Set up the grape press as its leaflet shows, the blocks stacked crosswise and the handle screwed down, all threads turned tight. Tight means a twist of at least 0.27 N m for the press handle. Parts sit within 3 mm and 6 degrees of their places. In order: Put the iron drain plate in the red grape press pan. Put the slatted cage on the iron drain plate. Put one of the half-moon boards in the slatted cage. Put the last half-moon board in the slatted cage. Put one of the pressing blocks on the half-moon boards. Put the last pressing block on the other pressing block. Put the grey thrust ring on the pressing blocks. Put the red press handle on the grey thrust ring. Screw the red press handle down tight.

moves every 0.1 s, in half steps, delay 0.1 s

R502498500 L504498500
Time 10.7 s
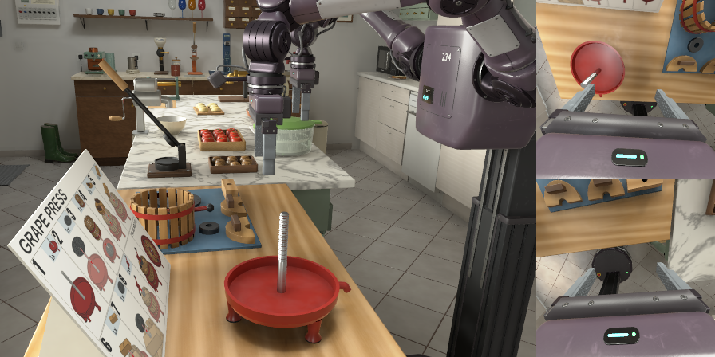C518 R523560574500600500486500599110e567475634 L498562459500600500487500599110e572481443

R502494500 L504494500
R502484500e496486496 L504484500e493488505
R504470500e494470495 L502470500e493472505
R504456500e496458496 L502456500e493462505
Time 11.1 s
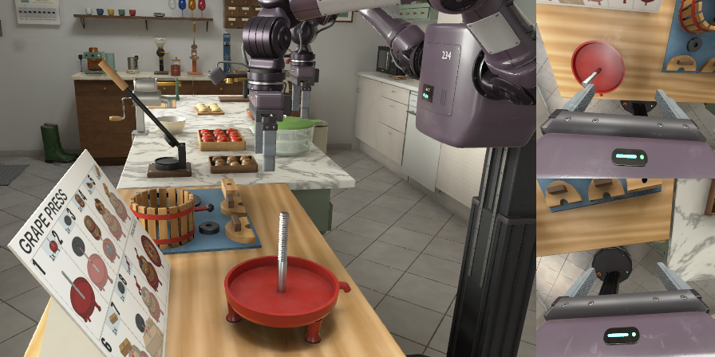C518 R523556575500600500486500599110e567472634 L498558459500600500487500599110e572477443

R504448500e499454494 L504448500e495458508
R502448500e497456494 L504450500e495458508
R502454500e497458494 L504454500e493460507
R502458498e496458496 L502458500e493462507
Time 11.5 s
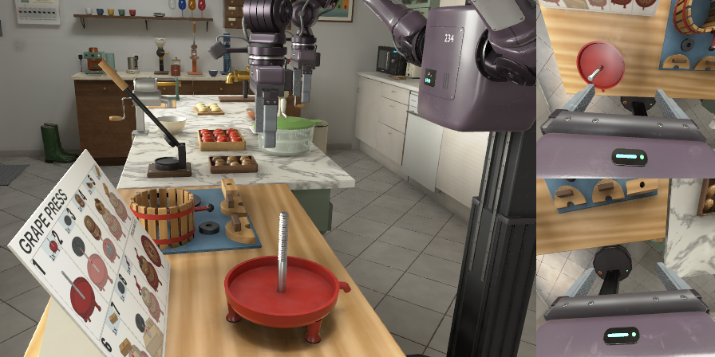C518 R523545575500600500486500599110e567462634 L498547459500600500486500599110e572468443

R502460498e494460495 L502460500e493464505
R504460500e494460495 L502458498e493464505
R504460500e496460496 L504458498e493462505
R504460500e494460495 L504460500e493462505
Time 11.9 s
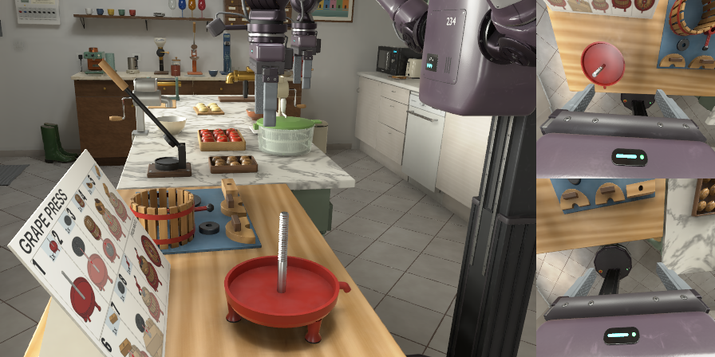C518 R523536574500600500486500599110e567453634 L498538459500600500486500599110e572459443

R502460500e494460495 L504462500e493464505
R502466500e492462495 L504468500e492466503
R502480500e490474497 L504480500e492476503
hold
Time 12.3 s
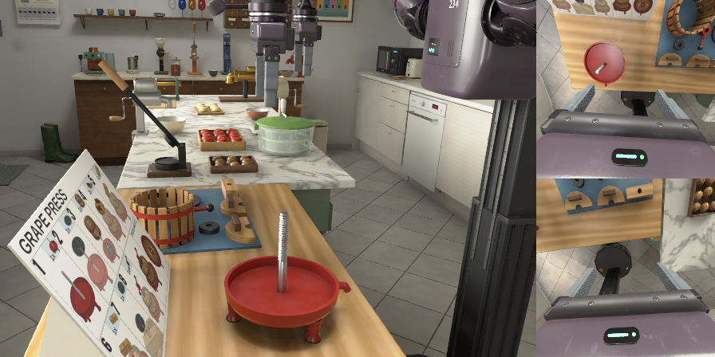C518 R523530575500600500486500599110e567445634 L498531459500600500487500599110e572451443

hold
hold
hold
hold
B500500498
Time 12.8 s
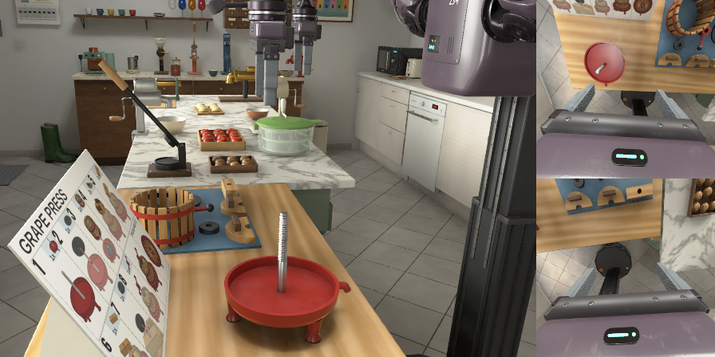C518 R523530575500600500486500599110e567445634 L498532459500600500487500599110e572451443

B500498490
B501495479
L502498504 B502493467
B502490456
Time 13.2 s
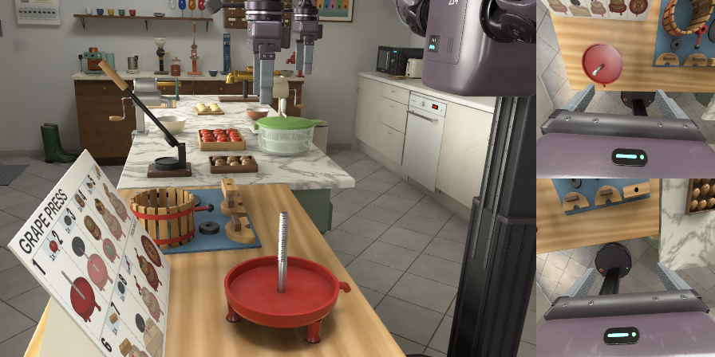C518 R524529580500600500490500600110e572445640 L495532465500600500491500600110e565451448

B502488446
B502486438
B502485432
B502484428
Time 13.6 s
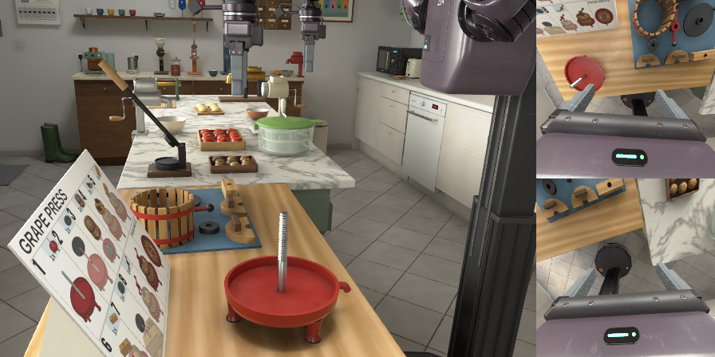C518 R531530604500600500508500600110e590445655 L482532497500600500508500600110e549451468

B502484424
B502484423
B502484424
B503484428
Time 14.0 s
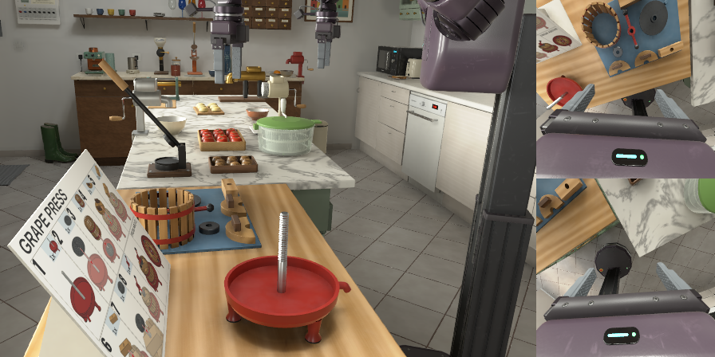C518 R548530633500600500531500595110e617445669 L476532540500600500531500595110e533451497

B503485432
B502487439
B501489447
B501490456
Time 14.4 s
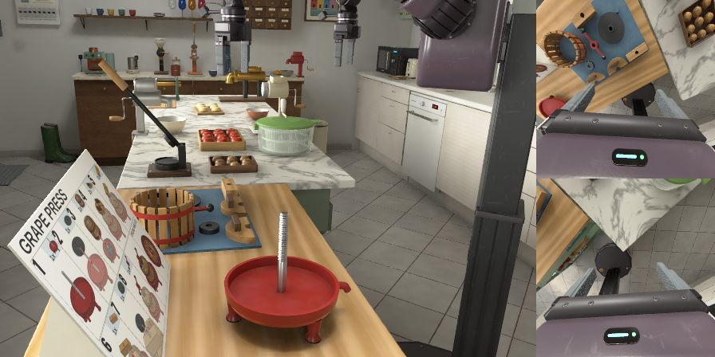C518 R567530655500600500549500587110e641445676 L478532579500600500549500587110e526451523

B501493467
B501496479
R499498494 B501498490
hold
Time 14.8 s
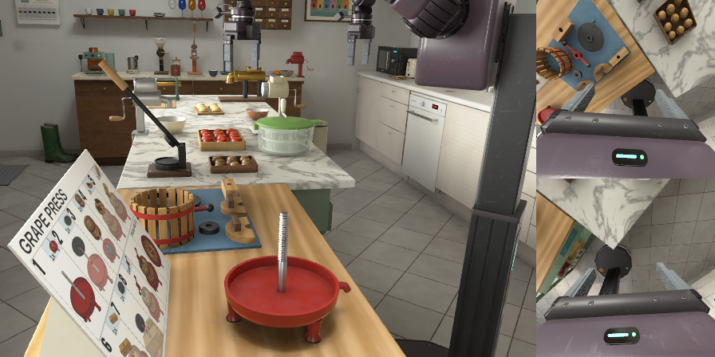C518 R578530663500600500557500582110e650445677 L482531595500600500557500582110e524451533

hold
hold
hold
hold
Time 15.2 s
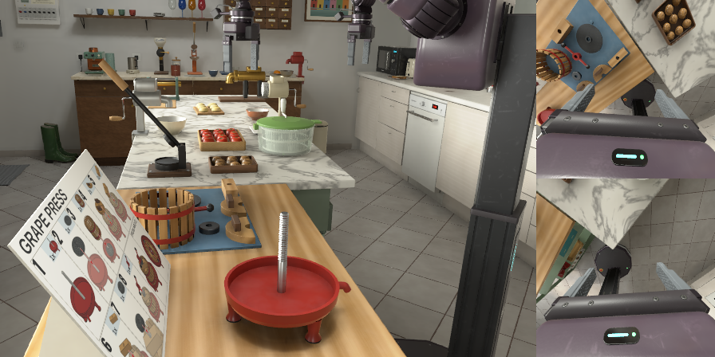C518 R577530663500600500557500582110e650445677 L481532594500600500557500582110e524451533

hold
hold
hold
hold
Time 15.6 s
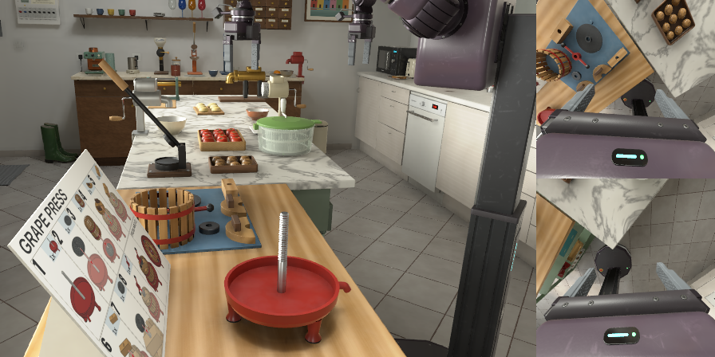C518 R578530663500600500557500582110e650445677 L481531595500600500557500582110e524451533

hold
hold
hold
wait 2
L504498496
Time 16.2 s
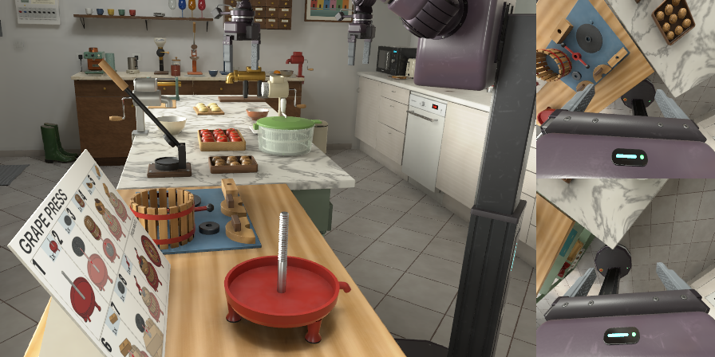C518 R578530663500600500557500582110e650445677 L481531595500600500557500582110e524451533

hold
L504498496
hold
hold
hold
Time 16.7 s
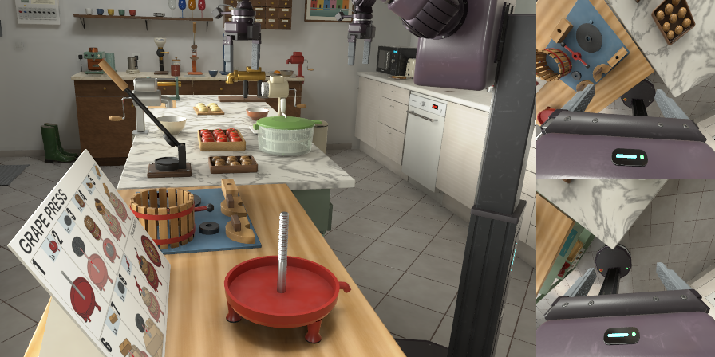C518 R578530663500600500557500582110e650445677 L482531594500600500557500582110e524451532

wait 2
L497482494
L489472489502502502491
L474494479505504507500
L459532470507504509474
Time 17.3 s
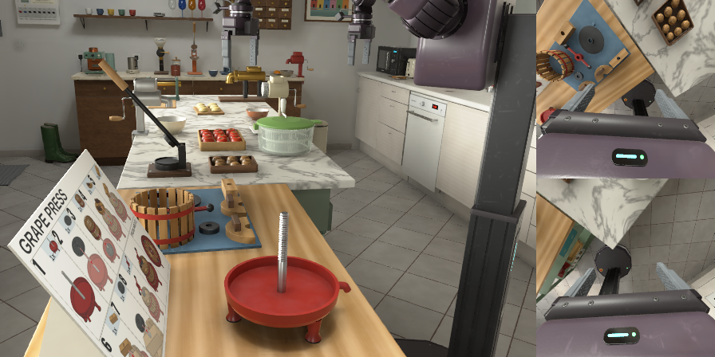C518 R578530663500600500557500582110e650445677 L478529592498600502558500581106e525450530

L447568463509506513500
L441590462514510517477e469558441
L439600464518512522500e465584426
L439598464520512524484e473590423
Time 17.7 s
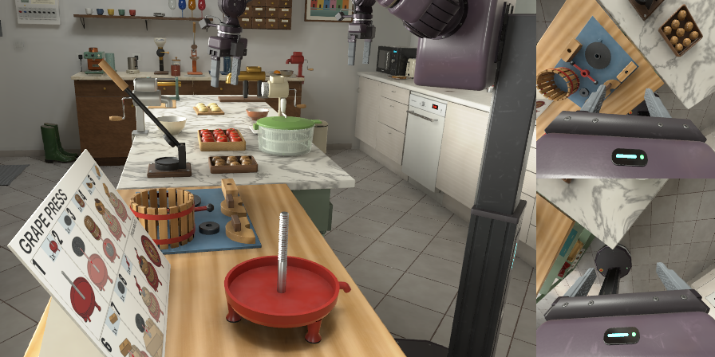C518 R577530663500600500557500582110e650445677 L466547585486598512564500577069e519462517

L439596462522514524500e487578428
L441596464522514524495e494582435
L443596466524514524500e499576446
L441596466524514524500
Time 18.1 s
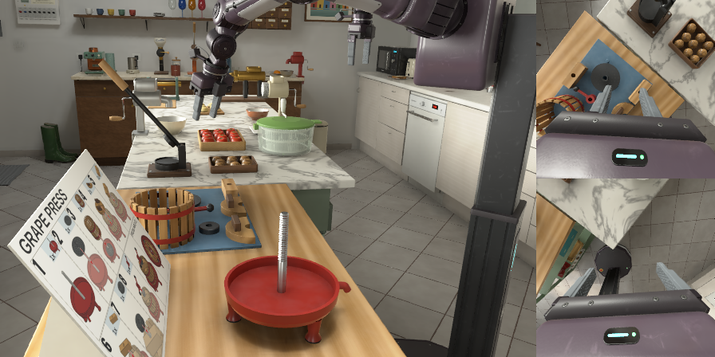C518 R577530663500600500557500582110e650445677 L452569577472592529571499570050e517479502

L443596468524512522500
L447600469522512520500
L456596474518510518500
L468590481515508513500
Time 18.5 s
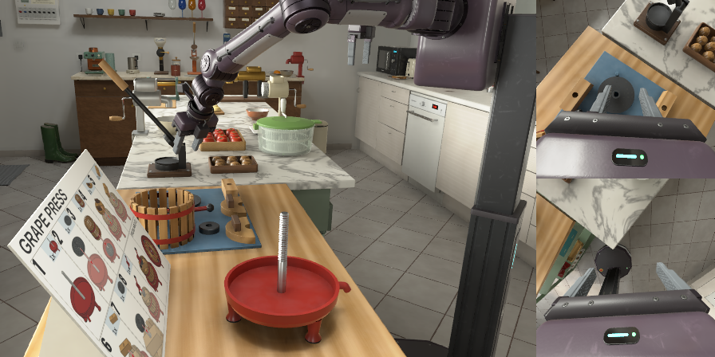C518 R577530663500600500557500582110e650445677 L440591570463581545577500564050e517493499

L483572490511506509500
L494550495507504507500
L500530500
L502516500
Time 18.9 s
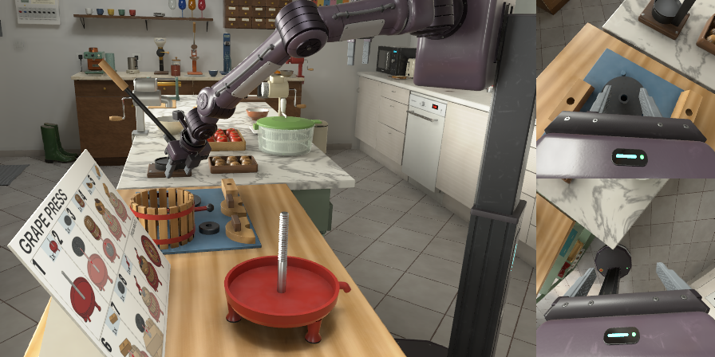C518 R577530663500600500557500582110e650445677 L437603568461577551579500561050e517502503

L502504500
hold
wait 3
L504496502
hold
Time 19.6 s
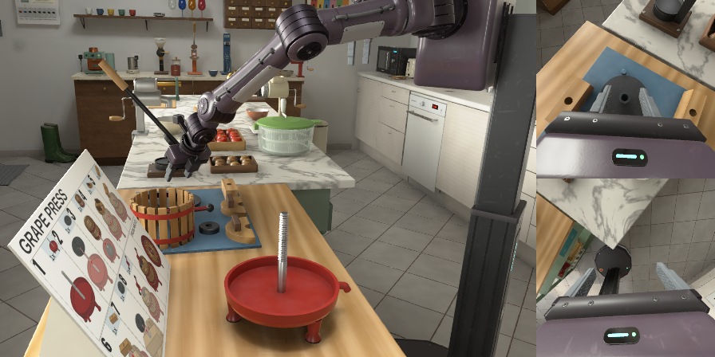C518 R577530663500600500557500582110e650445677 L437604569461577551579500561050e517503503

hold
hold
L502522502
L502546502
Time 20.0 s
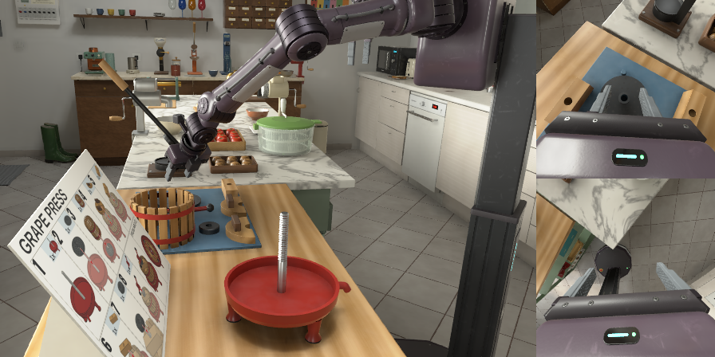C518 R577530663500600500557500582110e650445677 L437606569461577551579500561050e517505504

L506554503
L504548502
L502538500
L504526498
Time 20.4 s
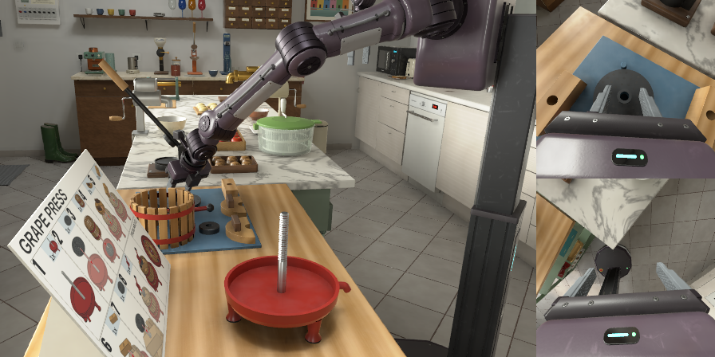C518 R577530663500600500557500582110e650445677 L437617569461577551579500561050e518513511

L504512498
hold
hold
L502496500500500500464
hold
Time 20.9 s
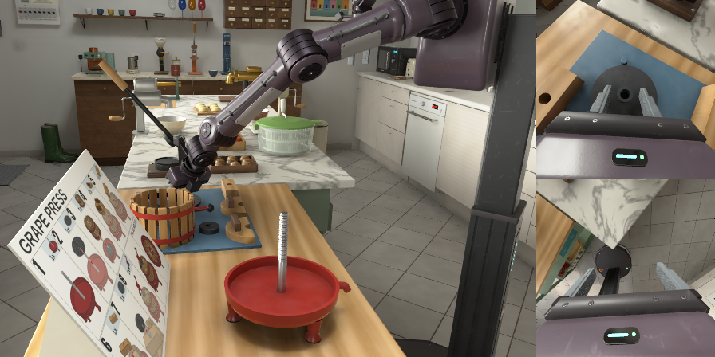C518 R577530663500600500557500582110e650445677 L437619569461577551579500561050e519515512

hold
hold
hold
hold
